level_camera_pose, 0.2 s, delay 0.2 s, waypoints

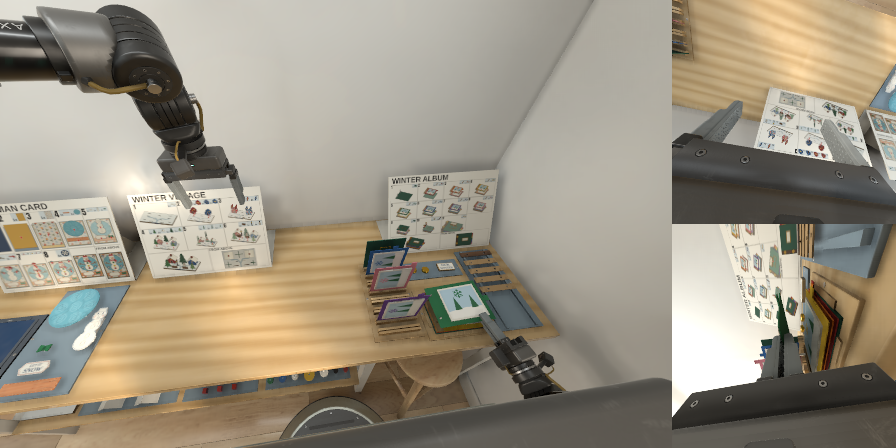R 425 652 254, -29 1 96, 12 99 3, 4. L -282 335 400, 0 100 0, -99 0 -13, 110. Base. Camera 714, 0 72 70, 100 0 0
R606663313471501596512599503004 L430584350500600500401500487110 B500500500

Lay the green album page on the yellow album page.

R606663313471501596512599503000
